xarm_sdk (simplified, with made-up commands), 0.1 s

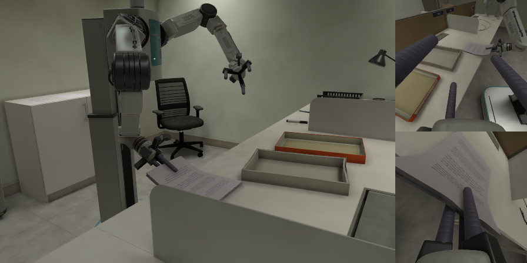R 266 -404 27, 78 -42 -47, 42 -22 88, 18. L 509 55 311, 2 -97 -22, -98 -7 21, 116. Camera 484 -1407 462, -12 96 -27, 99 12 -2
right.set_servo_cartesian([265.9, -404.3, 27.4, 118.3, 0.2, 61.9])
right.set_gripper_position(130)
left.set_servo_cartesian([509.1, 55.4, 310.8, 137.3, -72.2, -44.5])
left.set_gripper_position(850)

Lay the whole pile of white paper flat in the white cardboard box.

right.set_servo_cartesian([271.1, -407.0, 30.6, 118.3, 0.2, 61.9])
right.set_gripper_position(106)
left.set_servo_cartesian([509.0, 55.5, 310.9, 137.2, -72.2, -44.5])
